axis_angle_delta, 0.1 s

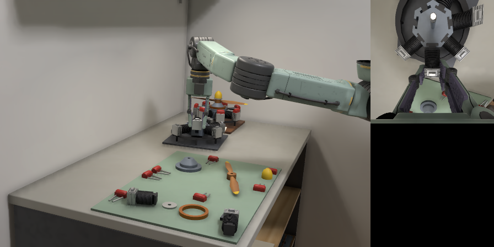R 764 -76 92, 0 0 -100, -94 -34 0, 31. Base. Camera 260 1296 442, 36 -90 -24, -92 -38 5

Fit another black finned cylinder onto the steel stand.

position: -0.1 0.1 -0.2; rotation: 0.00 0.00 -1.00 0.5; gripper: 1.9
base: 0.0 0.0 0.0
